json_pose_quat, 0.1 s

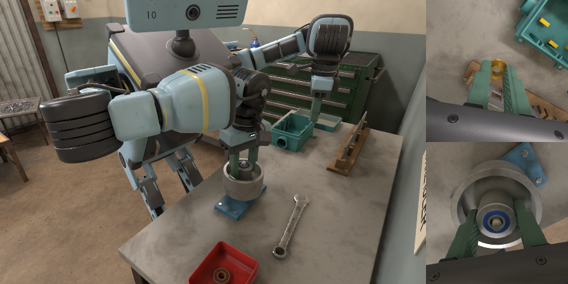R 443 -65 955, -1 0 -100, -19 -98 0, 41. L 458 222 1017, -1 0 -100, -50 86 0, 16. Base. Camera 769 -451 1323, -65 57 -50, 67 74 -1
{"right": {"position": [0.443, -0.065, 0.955], "rotation": [0.002, -0.996, 0.094, 0.003], "gripper": 0.041}, "left": {"position": [0.458, 0.222, 1.017], "rotation": [0.003, 0.262, -0.965, -0.001], "gripper": 0.016}, "base": [0.000, 0.000, 0.000]}

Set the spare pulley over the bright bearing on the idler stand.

{"right": {"position": [0.444, -0.065, 0.956], "rotation": [0.003, -0.996, 0.094, 0.002], "gripper": 0.055}, "left": {"gripper": 0.008}}
